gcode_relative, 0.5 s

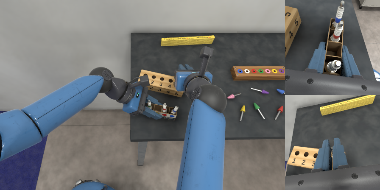R 664 -24 117, 70 42 -57, 51 -86 0, 9. L 529 -5 23, 24 -76 -60, -95 -30 0, 30. Base. Camera 266 -73 607, 44 21 -87, 48 -88 3

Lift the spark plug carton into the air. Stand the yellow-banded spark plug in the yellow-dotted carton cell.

T1 G91 G1 X-48.3 Y-25.2 Z71.3 A0.3 B-0.3 C-1.0 S6.7
T2 G91 G1 X0.0 Y0.0 Z0.0 A0.0 B0.0 C0.0 S24.8
